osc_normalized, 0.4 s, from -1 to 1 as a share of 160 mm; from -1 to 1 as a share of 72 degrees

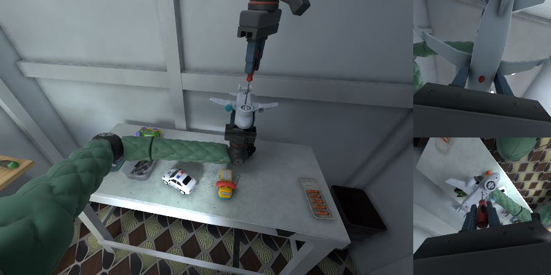R 624 -30 547, 3 1 -100, -85 53 -2, 22. L 650 -28 397, 0 0 100, 0 100 0, 51. Base. Head 9 39. Camera 148 14 684, 76 13 -64, 16 -99 0

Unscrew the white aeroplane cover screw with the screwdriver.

[-0.001, 0.008, -0.003, 0.016, 0.006, -0.666, 0.99, 0.002, -0.002, -0.001, 0.000, 0.000, 0.000, 0.25, 0.000, 0.000, 0.000, 0.000, 0.000]
